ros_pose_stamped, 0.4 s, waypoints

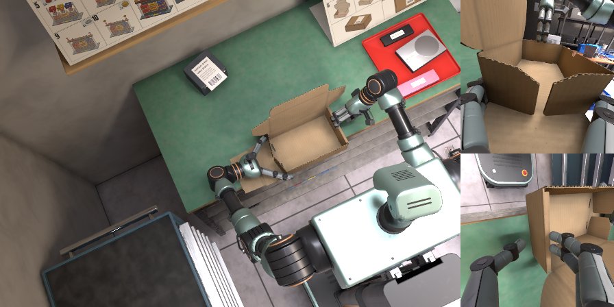R 446 -137 898, 2 47 -88, 4 88 47, 36, tips 0 -27 145, 12 26 146, -12 26 146. L 451 99 850, 0 -98 -19, -100 -1 8, 126, tips 0 92 135, 12 -80 143, -12 -82 142. Base. Camera -18 260 2571, 30 0 -95, -41 -90 -13
right_pose: {position: {x: 0.4463, y: -0.1370, z: 0.8977}, orientation: {x: 0.023, y: 0.970, z: 0.243, w: 0.004}}
right_gripper: {position: 0.0364}
right_thumb: {thumb_x: 0.0000, thumb_y: -0.0271, thumb_z: 0.1448}
right_index: {index_x: 0.0115, index_y: 0.0264, index_z: 0.1462}
right_middle: {middle_x: -0.0115, middle_y: 0.0264, middle_z: 0.1463}
left_pose: {position: {x: 0.4511, y: 0.0991, z: 0.8496}, orientation: {x: 0.568, y: -0.524, z: 0.429, w: 0.467}}
left_gripper: {position: 0.1261}
left_thumb: {thumb_x: 0.0000, thumb_y: 0.0919, thumb_z: 0.1348}
left_index: {index_x: 0.0115, index_y: -0.0805, index_z: 0.1428}
left_middle: {middle_x: -0.0115, middle_y: -0.0823, middle_z: 0.1416}
base: {forward: 0.0000, left: 0.0000, turn_left: 0.000}

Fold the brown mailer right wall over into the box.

right_pose: {position: {x: 0.4459, y: -0.1362, z: 0.8930}, orientation: {x: 0.023, y: 0.970, z: 0.241, w: 0.003}}
right_gripper: {position: 0.0358}
right_thumb: {thumb_x: 0.0000, thumb_y: -0.0271, thumb_z: 0.1458}
right_index: {index_x: 0.0115, index_y: 0.0258, index_z: 0.1472}
right_middle: {middle_x: -0.0115, middle_y: 0.0257, middle_z: 0.1463}
left_pose: {position: {x: 0.4511, y: 0.0994, z: 0.8493}, orientation: {x: 0.570, y: -0.522, z: 0.428, w: 0.469}}
left_thumb: {thumb_x: 0.0000, thumb_y: 0.0899, thumb_z: 0.1357}
left_index: {index_x: 0.0115, index_y: -0.0775, index_z: 0.1442}
left_middle: {middle_x: -0.0115, middle_y: -0.0810, middle_z: 0.1423}
base: {forward: 0.0001, left: 0.0001, turn_left: 0.000}
